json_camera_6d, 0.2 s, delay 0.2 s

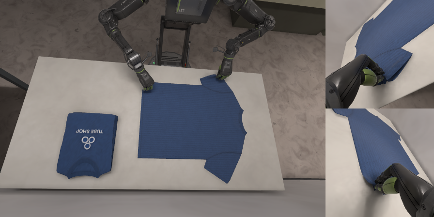R -93 -150 1007, -9 31 95, 69 70 -16, 0, tips 15 38 126, 22 52 126, 4 52 127, -12 48 122, -28 49 110. L 391 -228 1074, -9 30 95, 3 -95 30, 0, tips 14 -41 124, 22 -50 126, 5 -52 125, -12 -47 122, -27 -49 109. Base. Camera 1740, 10 -31 -95
{"right": {"position": [-0.093, -0.150, 1.007], "rotation": [0.717, -0.642, 0.272, 0.692, 0.704, -0.163], "gripper": 0.000, "thumb": [0.015, 0.038, 0.126], "index": [0.022, 0.052, 0.126], "middle": [0.004, 0.052, 0.127], "ring": [-0.012, 0.048, 0.122], "little": [-0.028, 0.049, 0.110]}, "left": {"position": [0.391, -0.228, 1.074], "rotation": [-0.996, -0.055, -0.072, 0.031, -0.953, 0.303], "gripper": 0.000, "thumb": [0.014, -0.041, 0.124], "index": [0.022, -0.050, 0.126], "middle": [0.005, -0.052, 0.125], "ring": [-0.012, -0.047, 0.122], "little": [-0.027, -0.049, 0.109]}, "base": [0.000, 0.000, 0.000]}

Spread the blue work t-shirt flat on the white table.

{"right": {"position": [-0.092, -0.151, 0.990], "rotation": [0.761, -0.592, 0.263, 0.643, 0.743, -0.188], "gripper": 0.000, "thumb": [0.020, 0.075, 0.108], "index": [0.019, 0.033, 0.118], "middle": [0.005, 0.041, 0.120], "ring": [-0.012, 0.047, 0.122], "little": [-0.028, 0.049, 0.110]}, "left": {"position": [0.394, -0.226, 1.036], "rotation": [-0.996, -0.055, -0.071, 0.031, -0.952, 0.304], "gripper": 0.000, "thumb": [0.019, -0.073, 0.108], "index": [0.019, -0.032, 0.117], "middle": [0.005, -0.043, 0.121], "ring": [-0.012, -0.047, 0.122], "little": [-0.027, -0.049, 0.109]}, "base": [0.000, 0.000, 0.000]}
